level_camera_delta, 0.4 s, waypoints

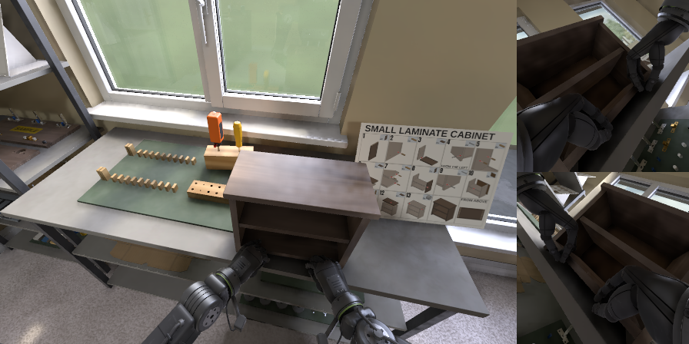R 139 578 259, -20 77 61, -24 -64 73, 1, tips 13 31 105, 18 46 106, 3 45 105, -10 44 102, -23 47 92. L 16 577 283, 43 76 48, -51 64 -57, 0, tips 12 -36 103, 19 -43 105, 4 -40 105, -10 -39 100, -23 -74 92. Base. Head 12 42. Camera 1341, 0 67 74, 100 0 0

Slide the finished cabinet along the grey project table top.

R505500530499499501501t500500500i500500500m500500500r498507501l501503500 L505501530500500500501t500498500i499503499m499500499r499496501l500500500 B500500500 E499500
